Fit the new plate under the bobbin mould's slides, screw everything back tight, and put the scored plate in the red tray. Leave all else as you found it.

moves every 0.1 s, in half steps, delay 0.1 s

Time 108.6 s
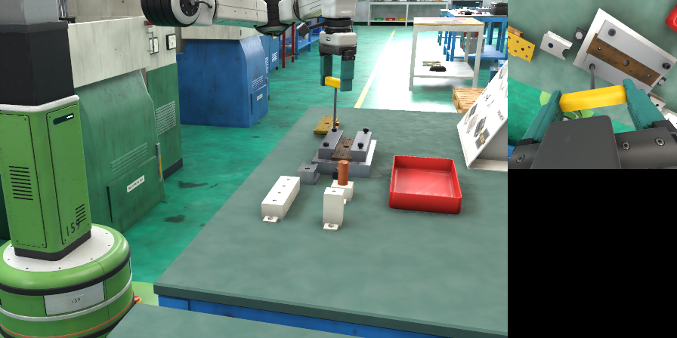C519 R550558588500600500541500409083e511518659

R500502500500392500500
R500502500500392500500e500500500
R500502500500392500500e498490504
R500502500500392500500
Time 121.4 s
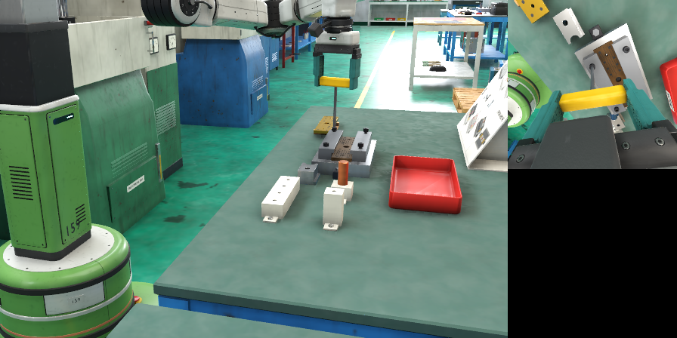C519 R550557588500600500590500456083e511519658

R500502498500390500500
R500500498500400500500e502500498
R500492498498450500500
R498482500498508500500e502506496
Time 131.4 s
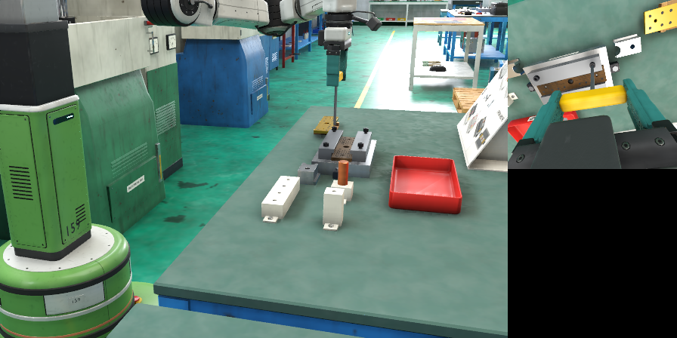C519 R550555588500600500531500595083e512518658

R500512500500492500500e496492506
R500512500500480500500e496490506
R500506500500444500500
R500502500500410500500
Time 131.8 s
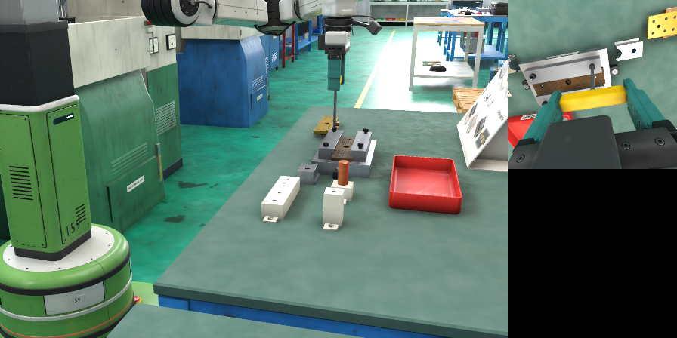C519 R550557588500600500524500597083e511517659

R500502500500394500500
R500502500500390500500e502504496
R500502500500390500500e498488504
R500502500500390500500
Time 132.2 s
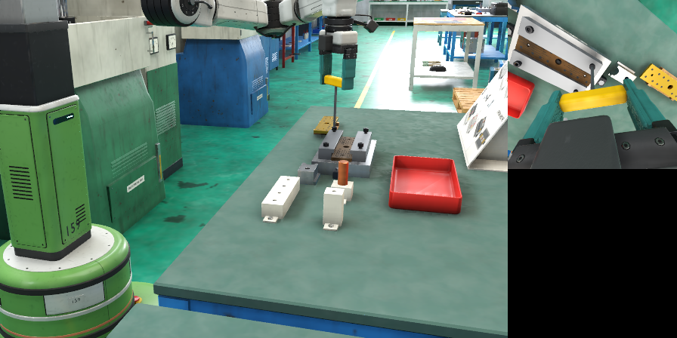C519 R550557588500600500445500583083e511519659

R500502500500390500500e500500500
R500502500500390500500
R500502500500390500500
R500502500500390500500e502506496
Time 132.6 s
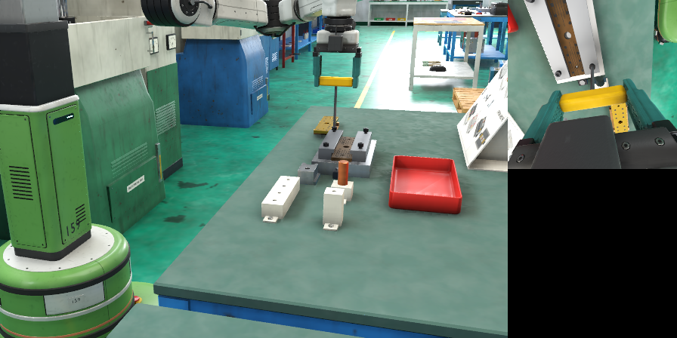C519 R550557589500600500401500517083e511518659

R500502500500390500500e498488504
R500502500500390500500
R500502500500390500500e500500500
R500502500500390500500
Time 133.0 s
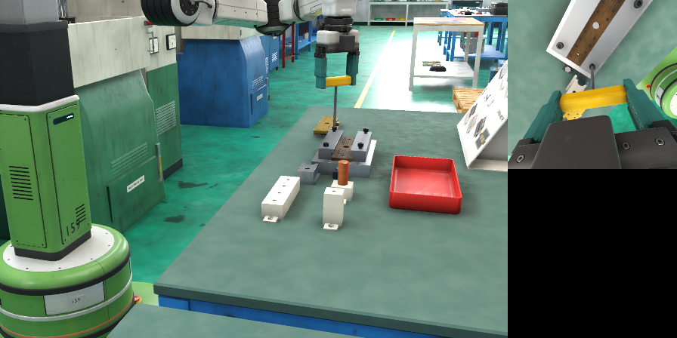C519 R550557589500600500415500448083e511518659

R498502500500390500500
R500502500500392500500e500508498
R500502500500392500500e498488504
R500502500500390500500
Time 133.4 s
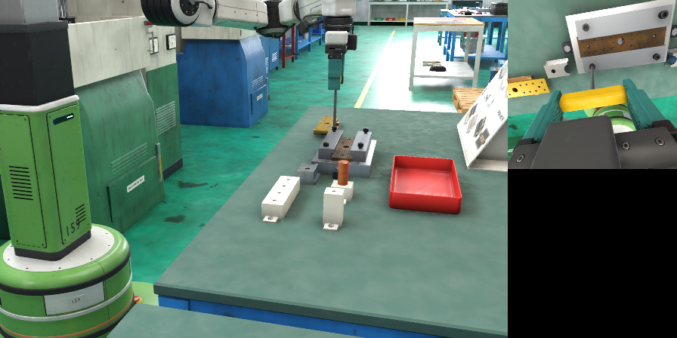C519 R550557589500600500489500401083e511519659

R500502500500390500500e500500500
R500502500500390500500
R500502500500390500500
R500502498500390500500e500504500
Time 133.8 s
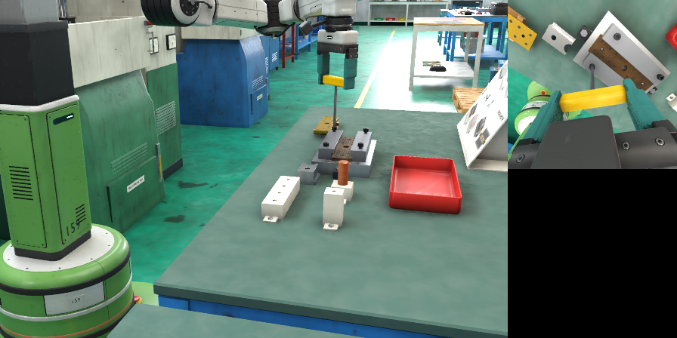C519 R550557589500600500565500424083e511518659

R500502498500390500500e500488502
R500502500500392500500
R500502500500392500500e500500500
R500502500500398500500
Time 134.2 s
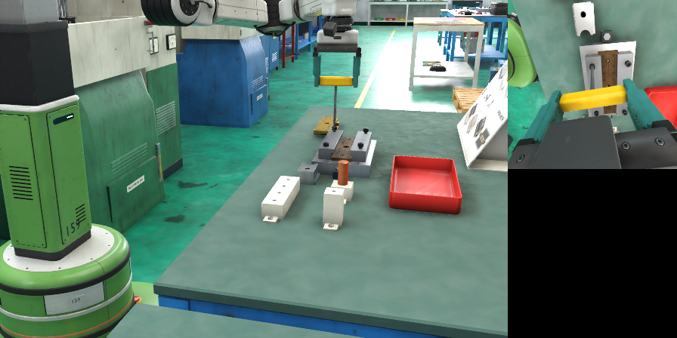C519 R550557589500600500600500495083e511518659

R500502500500436500500
R500502500500476500500
hold
hold
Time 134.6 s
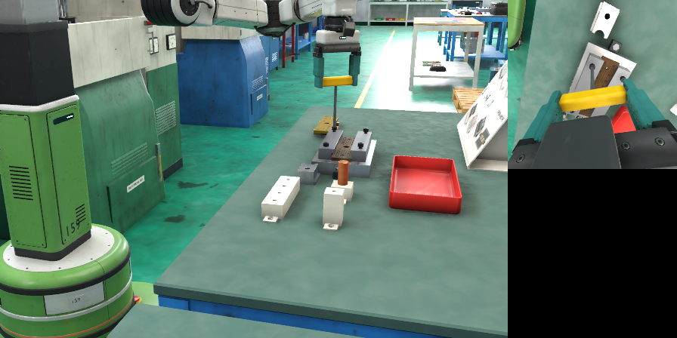C519 R550557588500600500594500534083e511518659

R500492498500514500500
R498480498500528500500e506500494
R496466492500536500500
R494462478500538500500e520494484
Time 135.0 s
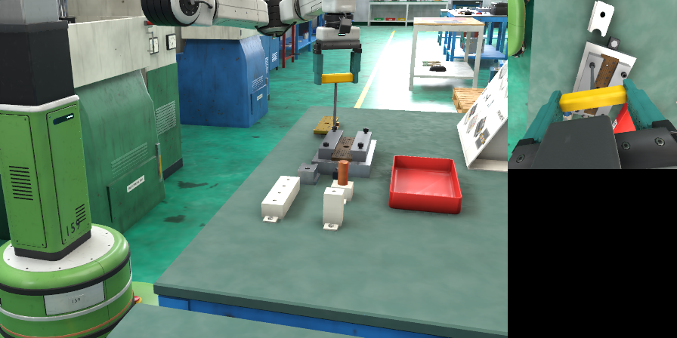C519 R550554588500600500598500521083e512518658

R489472450500538500500e539496465
R481488422502538500500
R476498406502540500500
R474502402500540500500
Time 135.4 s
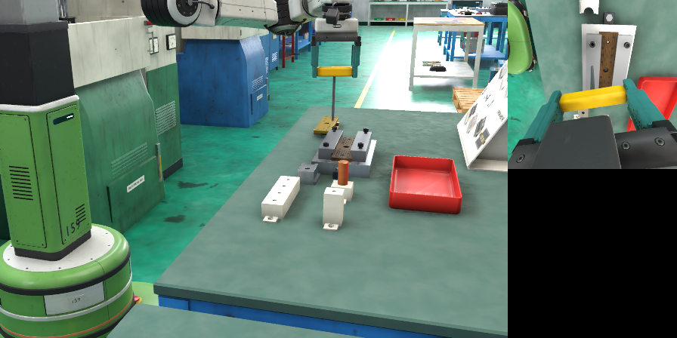C519 R547550578500600500600500496083e519517651

R476506406498538500500
R479512416498538500500e543486437
R485524442500538500500e527488460
R492532472500544500500e510490484
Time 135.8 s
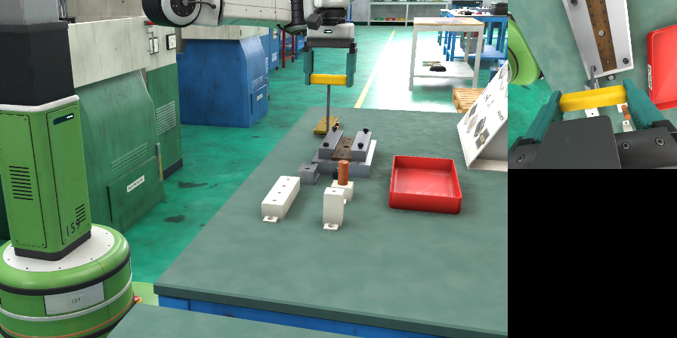C519 R542552557500600501593500463083e530516636

R496522490498568500500e500492500
R498506498498592500500e498506500
R500500500500604500500
R502500502500608500500
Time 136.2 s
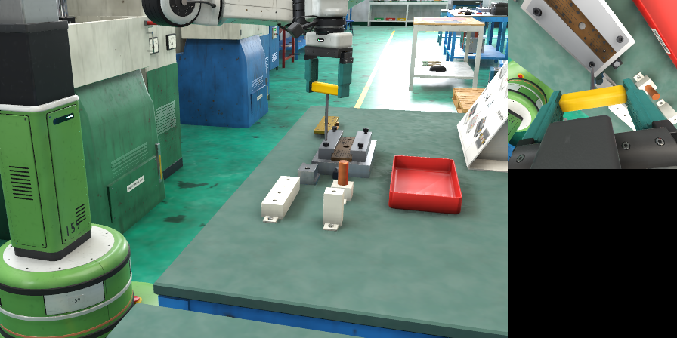C519 R541556554500600500559500420083e532515634

R500498502500608500500
R500498502502608500500
R500500500502608500500e502490498
R500500500500608500500
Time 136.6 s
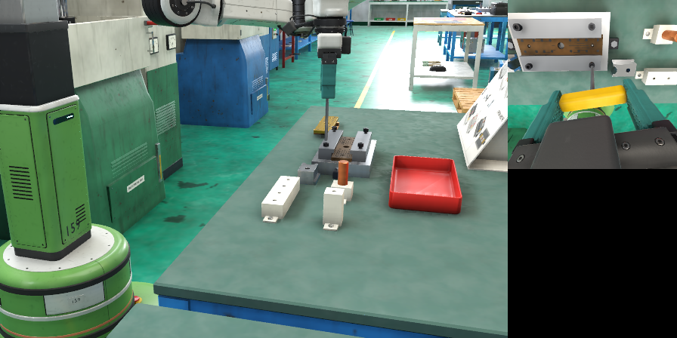C519 R541556554500600500483500402083e532516634

R500500500500608500500
R500498500500608500500e500498500
R500498500500608500500
R500498500500608500500e500494502
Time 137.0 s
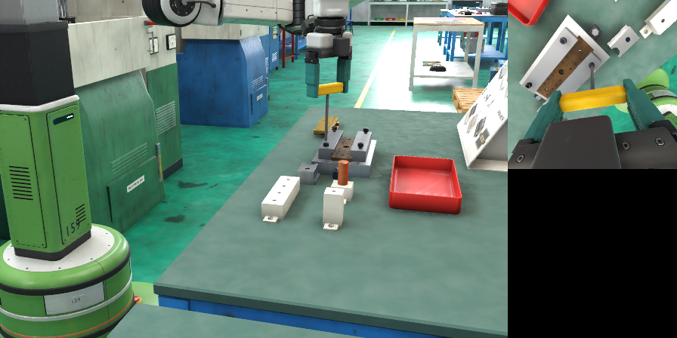C519 R541556555500600500417500445083e532515634

R500500500500608500500
R500500500500608500500
R500498500500608500500
R500498498500608500500
